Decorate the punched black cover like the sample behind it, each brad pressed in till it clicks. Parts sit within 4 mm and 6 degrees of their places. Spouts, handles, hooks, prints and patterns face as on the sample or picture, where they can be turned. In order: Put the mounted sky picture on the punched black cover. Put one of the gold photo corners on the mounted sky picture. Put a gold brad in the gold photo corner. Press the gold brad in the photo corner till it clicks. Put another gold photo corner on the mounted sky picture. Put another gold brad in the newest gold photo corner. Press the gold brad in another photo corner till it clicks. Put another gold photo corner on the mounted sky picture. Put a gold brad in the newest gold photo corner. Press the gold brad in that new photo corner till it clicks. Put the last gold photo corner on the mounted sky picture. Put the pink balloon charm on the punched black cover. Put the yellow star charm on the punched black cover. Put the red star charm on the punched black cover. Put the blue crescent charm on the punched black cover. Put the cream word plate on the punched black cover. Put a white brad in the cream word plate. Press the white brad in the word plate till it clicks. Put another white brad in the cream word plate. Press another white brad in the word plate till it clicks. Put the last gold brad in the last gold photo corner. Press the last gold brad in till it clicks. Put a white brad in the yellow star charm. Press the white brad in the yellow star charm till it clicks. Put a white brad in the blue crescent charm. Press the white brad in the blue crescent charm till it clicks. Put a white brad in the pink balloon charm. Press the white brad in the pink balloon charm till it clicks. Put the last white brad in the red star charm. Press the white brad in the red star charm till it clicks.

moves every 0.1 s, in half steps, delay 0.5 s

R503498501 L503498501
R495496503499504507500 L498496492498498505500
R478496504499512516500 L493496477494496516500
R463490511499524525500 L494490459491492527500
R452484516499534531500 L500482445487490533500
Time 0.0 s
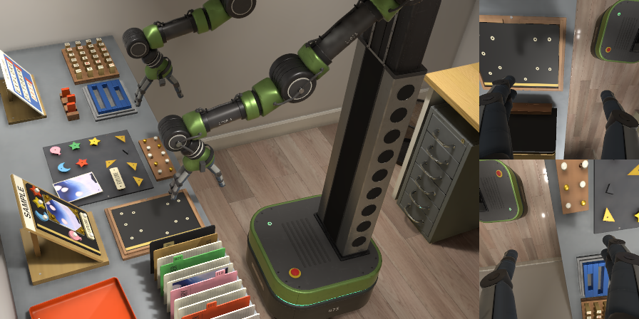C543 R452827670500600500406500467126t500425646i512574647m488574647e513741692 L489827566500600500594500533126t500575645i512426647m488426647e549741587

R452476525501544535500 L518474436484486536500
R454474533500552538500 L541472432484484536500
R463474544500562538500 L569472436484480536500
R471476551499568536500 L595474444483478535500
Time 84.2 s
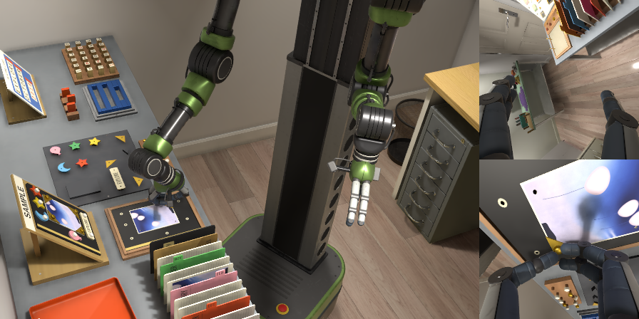C543 R466856579493597524402497481001t500490629i512511631m488506630e494756623 L582775495484565426514576564126t500575645i512426647m488426647e605759603

Rm500506500
Ri500501499
Ri500500499m500503501
R501496502497500499500
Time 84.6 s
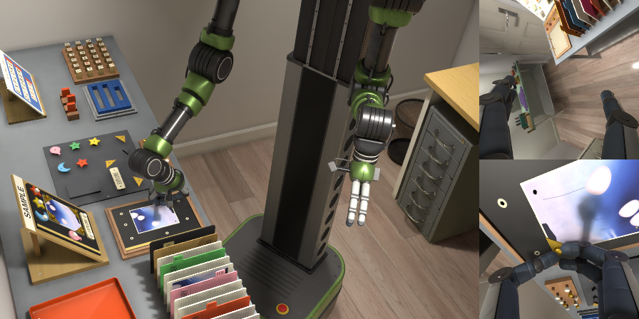C543 R466856580493597524402497481001t500490629i512511632m488507630e494756623 L582775495484565426514576564126t500575645i512426647m488426647e605759603

R501492502489500496500
R498490501480500494500
R494488501472500493500
R488492497470500492500
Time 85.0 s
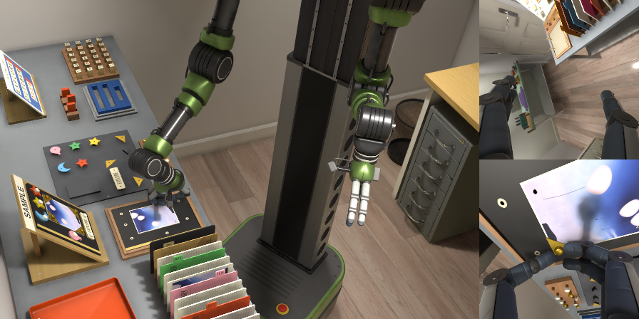C543 R466857580493597524402497481011t500486629i512515631m488512630e494756623 L582775495484565426514576564126t500575645i512426647m488426647e605759603

R481496493469500490500
R482500491474500492500
R488504493
R496510497
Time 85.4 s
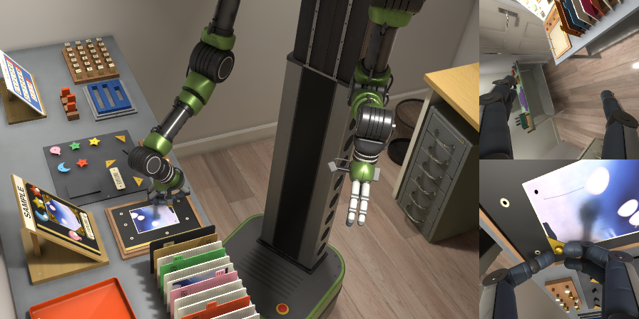C543 R466856579494598520402498481011t500485629i512514631m488514630e496757625 L582775495484565426514576564126t500575645i512426647m488426647e605759603

R503518501
R506524504498500501500
R506530504t500498502
R504534505t500497504
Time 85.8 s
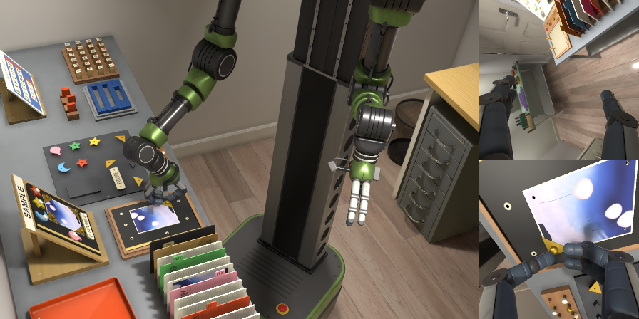C543 R464855578499600504402500481011t500485629i512514631m488514630e497758630 L582775495483565426514576564126t500575645i512426647m488426647e605759603

R502536504t500495506
R499534503t500493508
Rt500491511
R496530502t500489513
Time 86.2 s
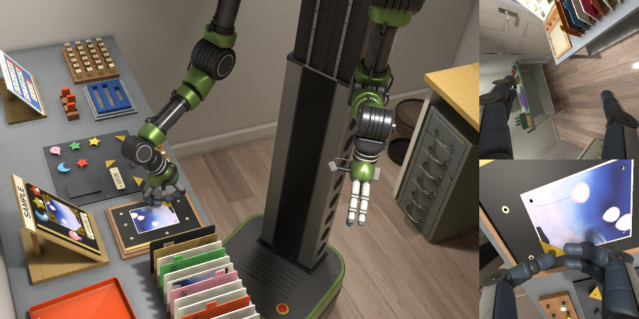C543 R464856578500600500402500481009t500487626i512514631m488514630e496758630 L582775495483565426514576564126t500575645i512426647m488426647e605759603

Rt500487515
Rt500485516
Rt500483517
Rt500482516
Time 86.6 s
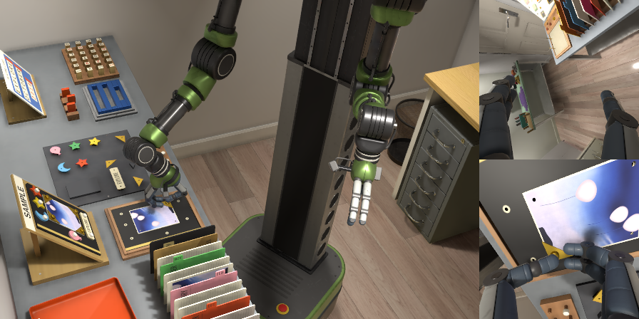C543 R465858578500600500402500481005t500491621i512514631m488514630e495758629 L583775495483565426513576563126t500575645i512426647m488426647e605759603

hold
R496532502t500476514i500504500m500505500
R494522501t500472514i500506500m500507500
R494512501t500471513
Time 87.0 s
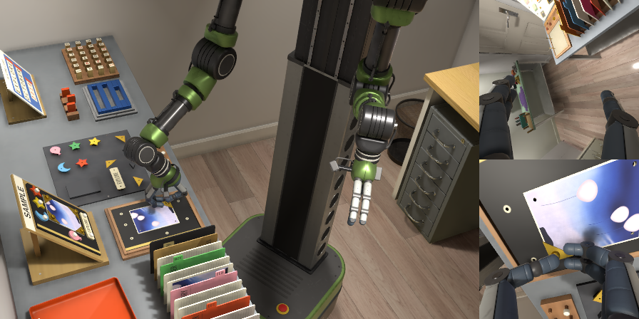C543 R465858578500600500402500481005t500492622i512514631m488514630e495758630 L583775495483565426513576563126t500575645i512426647m488426647e605759603

R496498502t500471513
R499488503t500473511
R503480505t500475509i500501500
R502476514501498502500
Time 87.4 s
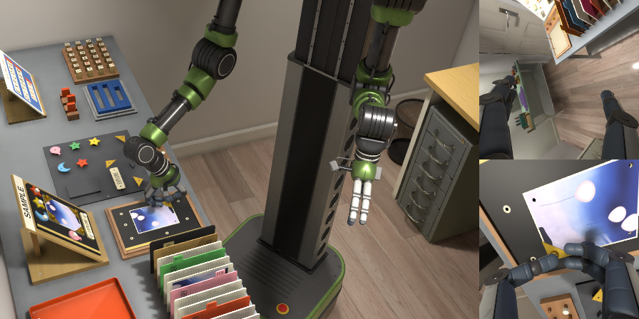C543 R464857578500600500402499481009t500490624i512516631m488516631e495758630 L583775495483565426513576563126t500575645i512426647m488426647e605759603

R482470526500492500500t500509497
R464478550501486497500t500518494
R438488574502472495500t500517494
R420496593503462492500t500509496
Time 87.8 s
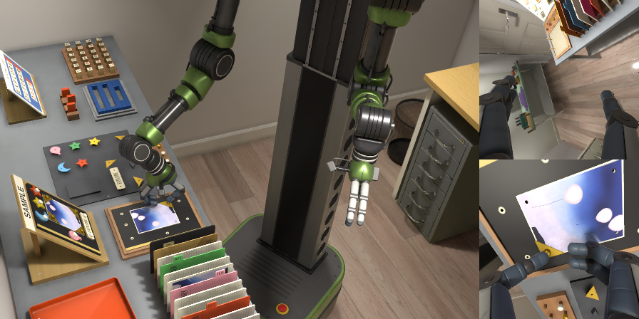C543 R462856577500600500402500481034t500469634i512520631m488520631e495758630 L582775495484565426514576564126t500575645i512426647m488426647e605759602

R415502600503458492500
R420506598504462494500
R438510578505474496500
R457514558504484498500
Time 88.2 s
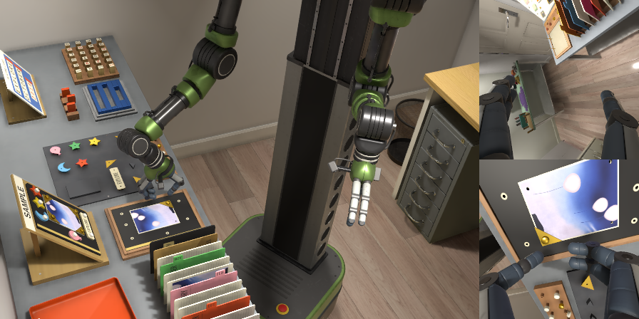C543 R459852582501600500403501476031t500473632i512520631m488520631e497759633 L583775495483565426514576564126t500575645i512426647m488426647e605759603

R476510534
hold
R496502506
hold
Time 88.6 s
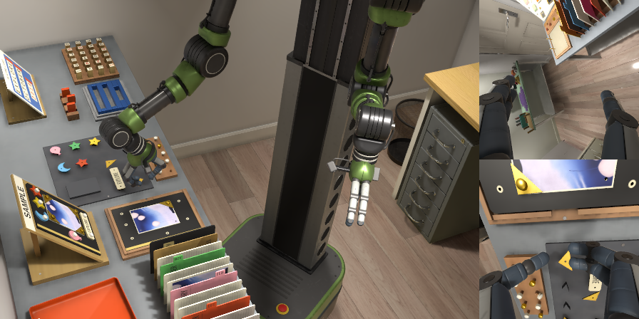C543 R446852597505600501410505456025t500478630i512520631m488520631e491758633 L582775495484565426514576564126t500575645i512426647m488426647e605759603

hold
hold
hold
R502512499
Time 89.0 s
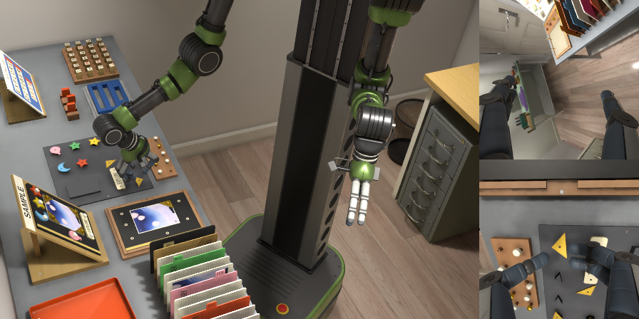C543 R442854603506600503412506452025t500478630i512520631m488520631e487756633 L582775495484565426514576564126t500575645i512426647m488426647e605759603

R501526497500498500500
R501532497
R502530499
R503520501
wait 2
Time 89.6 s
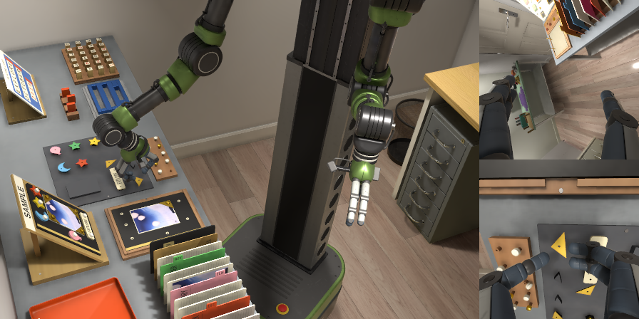C543 R442854603505600503412506452025t500478630i512520631m488520631e486756633 L582775495484565426514576564126t500575645i512426647m488426647e605759603

hold
hold
hold
Rt500505500i500496500m500496500
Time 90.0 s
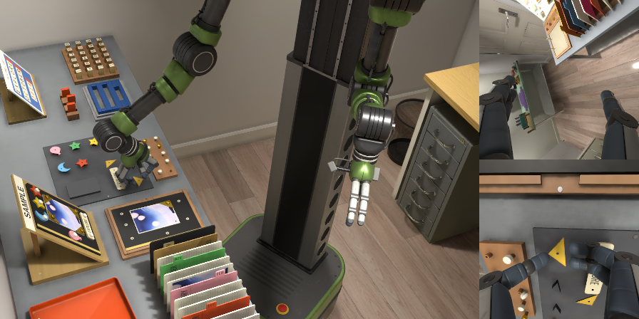C543 R441859603505600503413506451025t500478630i512520631m488520631e482754630 L582775495484565426514576564126t500575645i512426647m488426647e605759603

Ri500495500m500495500
Rt500505500i500495500m500495500
Rt500501499i500499499m500499499
Rt500503498i500498499m500499499
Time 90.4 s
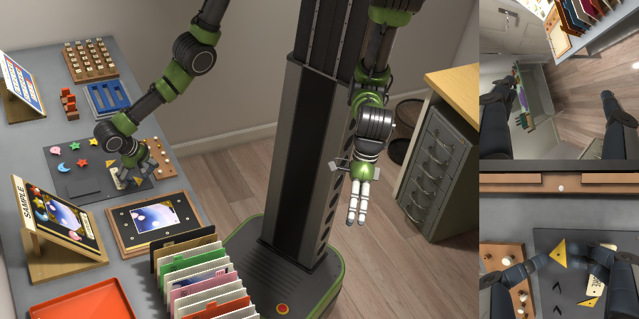C543 R442860603505600503413506451025t500478630i512520631m488520631e482754630 L582775495484565426514576564126t500575645i512426647m488426647e605759603

Rm500499499
Rt500503498i500498499m500498499
Rt500503499
hold
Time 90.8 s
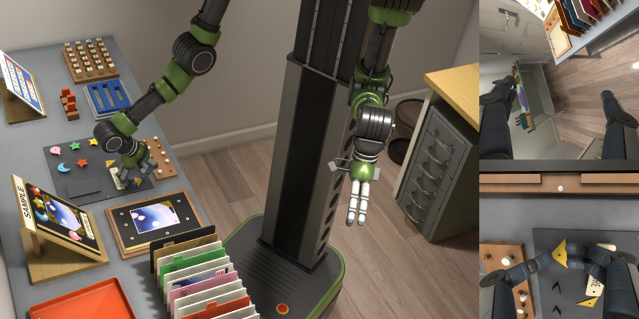C543 R442860603505600503413506451017t500483630i512516631m488517631e482754630 L582775495484565426514576564126t500575645i512426647m488426647e605759603

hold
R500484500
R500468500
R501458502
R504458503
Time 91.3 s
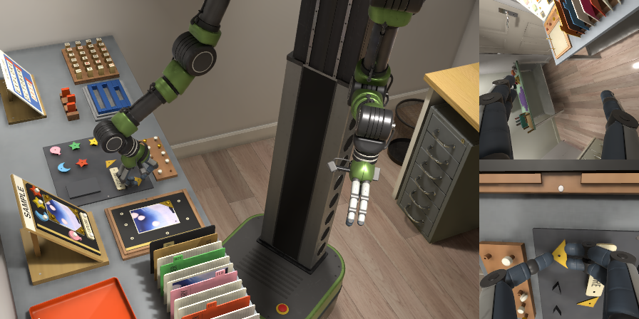C543 R442860603505600503413506451015t500484628i512516630m488516630e482754630 L582775495484565426514576564126t500575645i512426647m488426647e605759603

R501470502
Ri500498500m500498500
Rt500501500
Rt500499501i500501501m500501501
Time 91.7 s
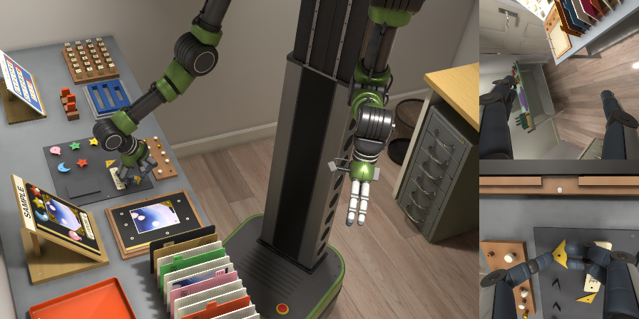C543 R441857603505600503413506451015t500484629i512516630m488516630e484755631 L582775495484565426514576564126t500575645i512426647m488426647e605759603

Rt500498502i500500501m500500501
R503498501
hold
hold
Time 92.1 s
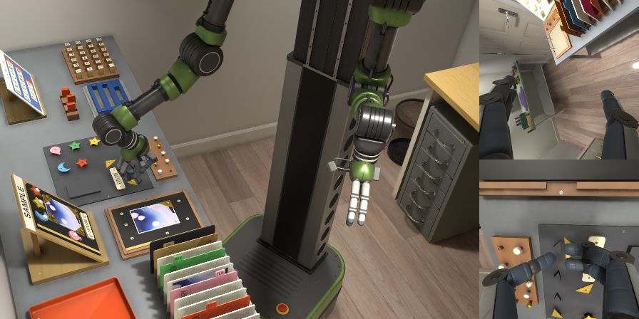C543 R442853603505600503413506451010t500487628i512514630m488514629e487756633 L582775495484565426514576564126t500575645i512426647m488426647e605759603

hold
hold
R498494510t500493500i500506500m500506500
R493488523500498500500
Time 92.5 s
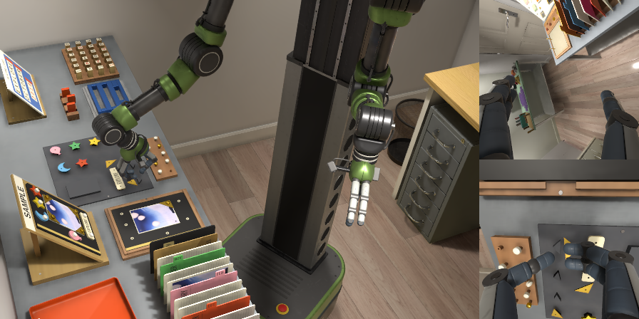C543 R441853603505600503413506451012t500485629i512514631m488514630e487756633 L582775495484565426514576564126t500575645i512426647m488426647e605759603

R484488545500492500500t500495500
R475492569500486500500i500503500
R467496593500478500500
R458498613500470500500
R455498623500466500500
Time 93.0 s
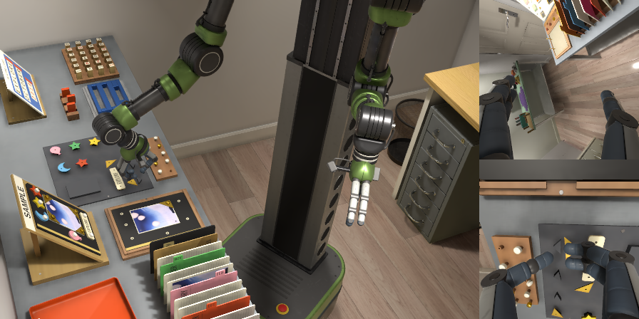C543 R441852603505600503413506451017t500482630i512516631m488517630e487757633 L582775495484565426514576564126t500575645i512426647m488426647e605759603

R453500629502462499500
R454498631503462501500
R453500629503464501500
R458502617501468502500
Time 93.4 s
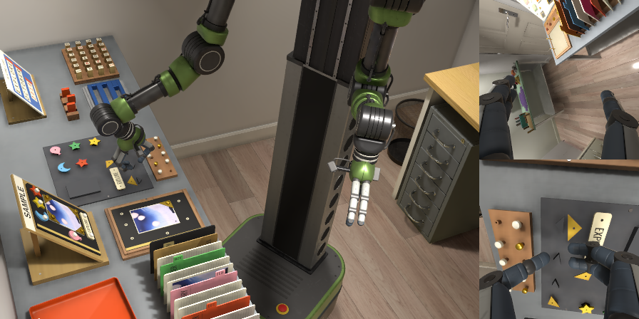C543 R437851614505600503417506444024t500479630i512520631m488520630e488757637 L582775495483565426514576564126t500575645i512426647m488426647e605759603

R462508602501474502500
R473512577
R481514553503492501500
R490510531
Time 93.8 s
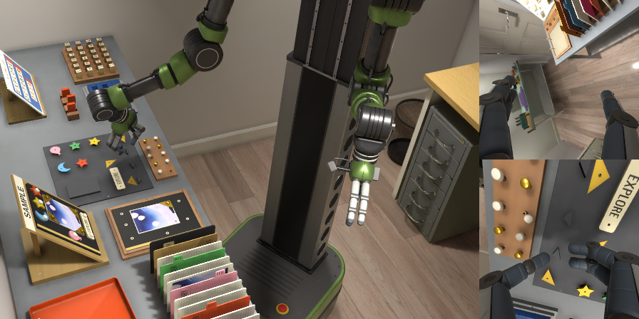C543 R429851635505600504430506429024t500479630i512521631m488520630e488758641 L582775495484565426514576564126t500575645i512426647m488426647e605759603

hold
hold
R503500501
hold
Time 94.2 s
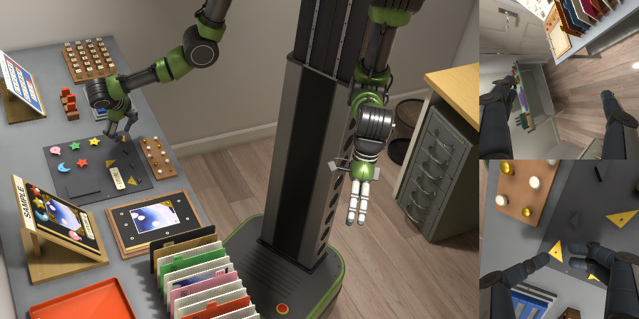C543 R423852651504600504440506420024t500479630i512521631m488520630e486758645 L582775495484565426514576564126t500575645i512426647m488426647e605759603

hold
hold
hold
hold
hold
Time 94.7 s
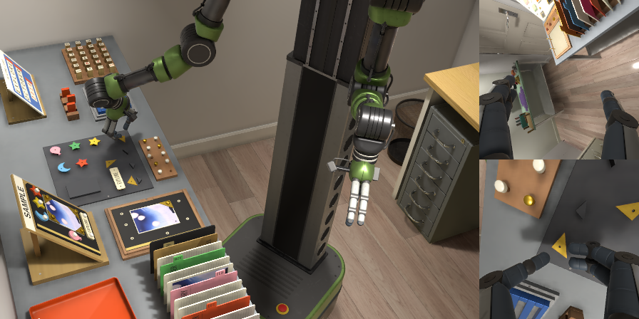C543 R422854653504600505441507420024t500479630i512521631m488520630e484757646 L582775495484565426514576564126t500575645i512426647m488426647e605759603

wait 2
R502512499500498500500
R499524498
R499532498
R500528500
R503518501
hold
R503502501
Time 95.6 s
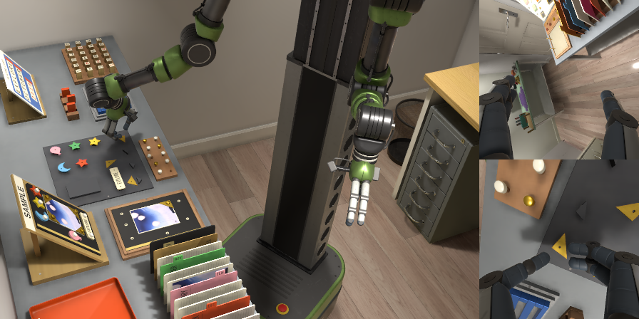C543 R422854653504600505441507420024t500479630i512521631m488520630e484757646 L582775495484565426514576564126t500575645i512426647m488426647e605759603

hold
hold
hold
hold
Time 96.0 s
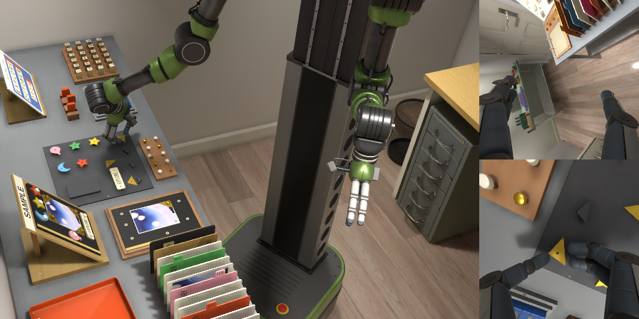C543 R422859653504600506442507419024t500479630i512521631m488520630e480755645 L582775495484565426514576564126t500575645i512426647m488426647e605759603

R501500502
hold
R501500502
hold
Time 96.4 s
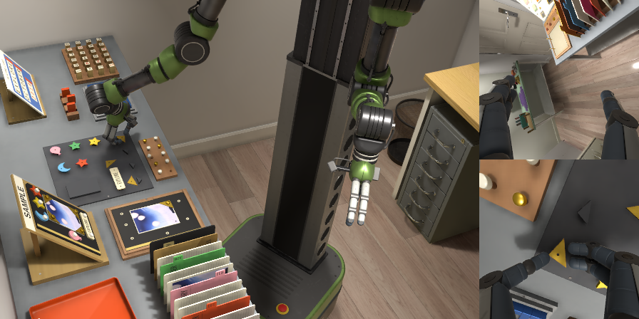C543 R422859653504600506442507419024t500479630i512521631m488520630e480755645 L582775495484565426514576564126t500575645i512426647m488426647e605759603

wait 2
Rt500505500i500495500m500495500
hold
Rt500505500i500495500m500495500
Rt500502499i500499500m500499500
Rt500504498i500497499m500498499
Rm500498499
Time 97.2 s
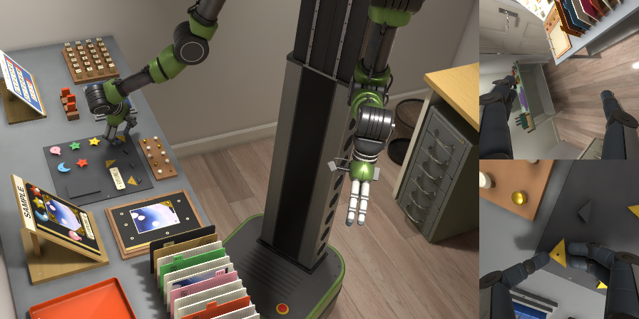C543 R422860653504600506442507419024t500479630i512521631m488520630e479755645 L582775495484565426514576564126t500575645i512426647m488426647e605759603

Rm500497499
hold
hold
R503486501
